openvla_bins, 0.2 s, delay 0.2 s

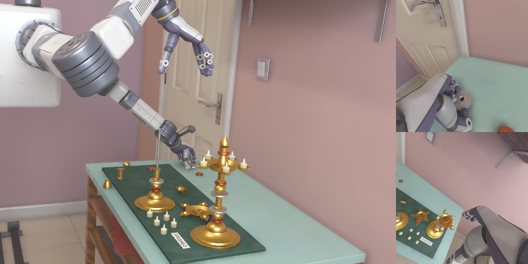R -37 -157 1225, -8 97 24, 91 -3 41, 96, tips 15 -12 123, 21 106 124, 4 106 125, -13 107 122, -28 104 102. L -21 152 2050, 34 93 11, -27 21 -94, 25, tips 17 -19 106, 16 -74 107, 7 -44 72, -10 -40 64, -21 -39 58. Base. Camera 1440, 8 -97 -24

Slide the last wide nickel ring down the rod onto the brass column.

128 128 128 128 128 128 255 128 128 128 128 128 128 128 128 128 128 128 128 128 128 128 129 125 128 128 128 128 27 128 128 128 128 128 128 128 128 127 128 128 127 128 128 127 128 128 128
